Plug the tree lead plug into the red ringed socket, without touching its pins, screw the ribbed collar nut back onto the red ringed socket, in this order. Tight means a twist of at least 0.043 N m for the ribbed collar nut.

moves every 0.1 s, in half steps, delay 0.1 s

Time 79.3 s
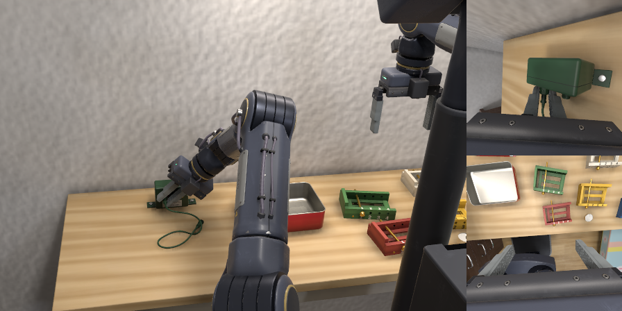C528 R591624509500600500598500520110e634574443 L460694540429570507570570514016e520606475

hold
hold
L508500499497500508500
L508500499496500516500
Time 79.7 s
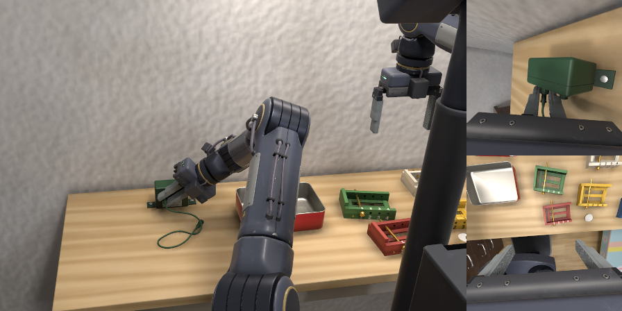C528 R591624508500600500598500520110e634574443 L460693540422562507563577513015e524609476

L508500499498500514500
hold
hold
L508502499500502498510
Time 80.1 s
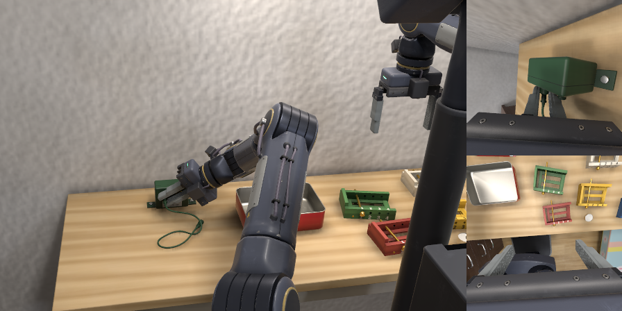C528 R591624508500600500598500520110e634574443 L460693540417556505556582512015e528613477

L508502499500502498508
hold
hold
L502498498
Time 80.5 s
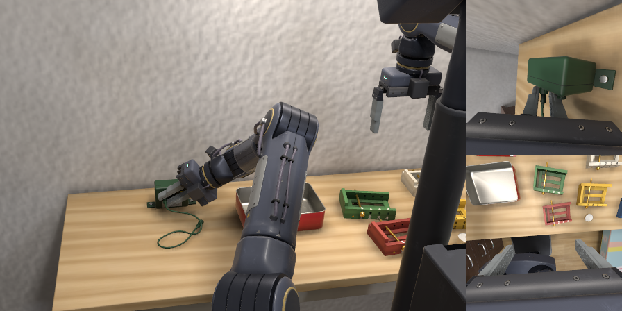C528 R591624508500600500598500520110e634574443 L460693540417556506556582511024e529612477

hold
L500498498500500500507
hold
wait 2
L498500498
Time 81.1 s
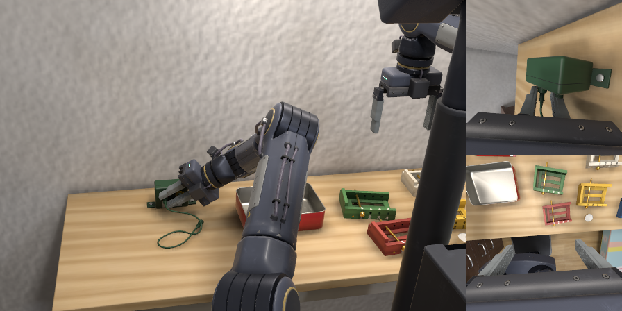C528 R591624509500600500598500520110e634574443 L461693540417556506556582511023e529612477

hold
L502498498
L517486496
L531472494
L532454487501500494500
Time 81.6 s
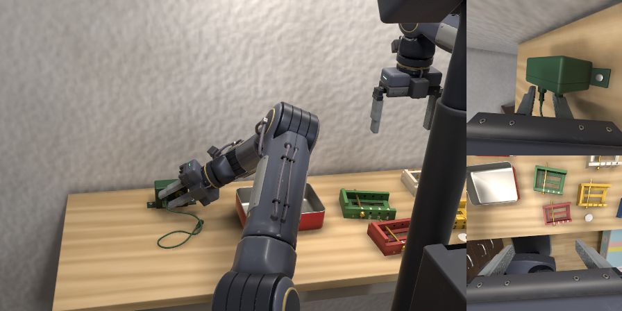C528 R591624509500600500598500520110e634574443 L462693540417556506556582511030e529612477

L525442481502498484500
L514436476504498470500
L509438477508500459500
L505442477509500455500
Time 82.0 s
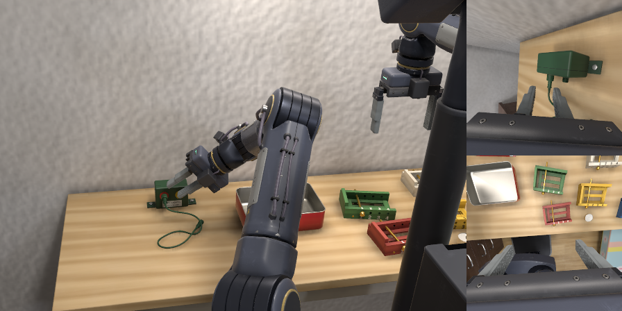C528 R591624509500600500598500520110e634574443 L468682537424565507565575513030e526600469

L504440476509500453500
L504442474509500453500
L504444476509500455500
L503452480506500462500
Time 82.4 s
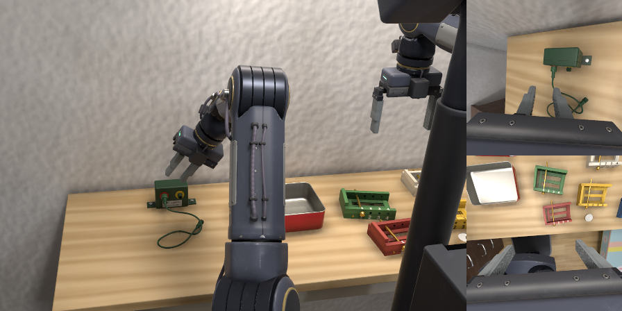C528 R591624508500600500598500520110e634574443 L469670532449585512586549516030e510585455

L502460486504500470500
L503476490503500482500
hold
hold
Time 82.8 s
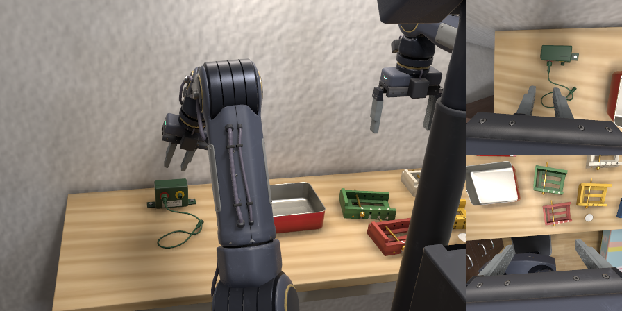C528 R591624508500600500598500520110e634574443 L469662529468594516594529518030e500581447

hold
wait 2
L496500497
hold
hold
